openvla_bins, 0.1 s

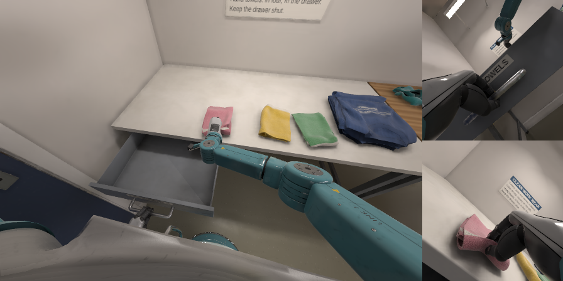R 23 -60 688, 13 4 99, 17 -99 2, 2, tips 9 32 124, 21 47 124, 3 52 128. L -259 303 599, 14 -19 97, -12 97 21, 0, tips 15 -43 122, 21 -51 124, 6 -48 123. Base. Head 12 52. Camera 1366, 0 -61 -79

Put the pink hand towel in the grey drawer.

128 128 128 128 128 128 0 128 128 128 128 128 128 128 128 128 128 129 127 128 128 128 0 128 128 128 128 128 128 128 128 128 128 128 128 128 128
